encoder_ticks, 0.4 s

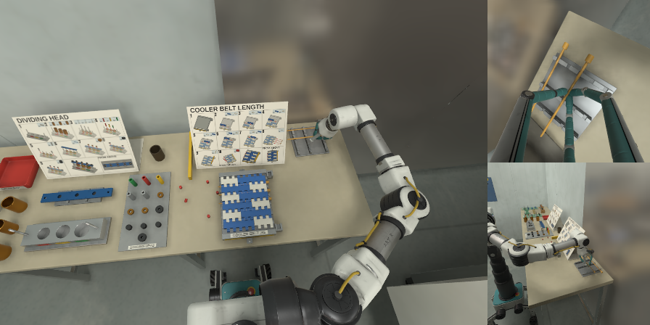R joints 74 57 -68 67 -105 71 7, 714 -429 46, 38 1 -93, -93 -3 -38, 3, tips 0 -9 200, 5 5 199, -6 5 199. Torso joints 366. Base. Head -6 60. Camera 70 -16 994, 49 -5 -87, -10 -99 0
2885,2701,1280,2816,858,2851,2123,3,0,-9,200,5,5,199,-6,5,199,366,0,0,2048,1983,2733

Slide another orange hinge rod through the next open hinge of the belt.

2818,2891,1288,3101,877,2833,2237,0,0,-4,198,0,1,197,-1,1,197,366,0,0,2048,1983,2733
